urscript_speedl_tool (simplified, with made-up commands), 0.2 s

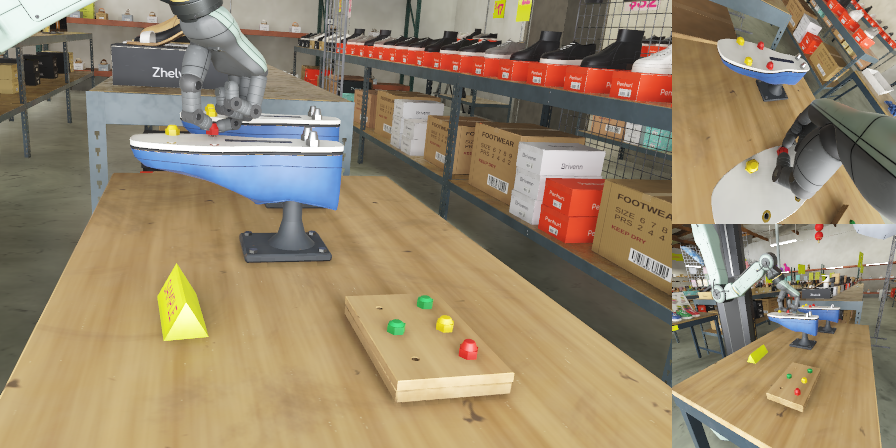R -159 135 847, -9 99 -11, 62 15 77, 2, tips 22 41 128, 24 72 131, 8 52 87, -13 49 77. Base. Camera 297, 2 29 96, 100 -6 0

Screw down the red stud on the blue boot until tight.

speedl(in_tool([-0.001, -0.003, 0.000, 0.00, 0.18, 1.42]), a=5)
rq_move(254)
set_thumb([0.002, 0.008, -0.005])
set_index([0.002, -0.011, -0.003])
set_middle([0.000, 0.001, -0.012])
set_ring([0.000, 0.000, -0.009])
set_base([0.000, 0.000, 0.00])
